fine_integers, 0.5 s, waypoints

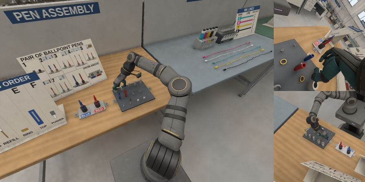R 519 -2 68, 6 2 -100, -9 100 2, 13, tips 14 21 90, 14 56 91, 6 37 61. Base. Camera 11 124 614, 60 -29 -74, -44 -90 0
51914,-237,6815,-1370,30773,299,1325,1408,2067,8982,1437,5615,9125,565,3688,6138,0,0,0

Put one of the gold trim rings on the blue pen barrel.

52419,-3536,2604,-1594,31397,-18,1311,1411,2078,8958,1429,5774,9128,564,3687,6271,2,1,-1
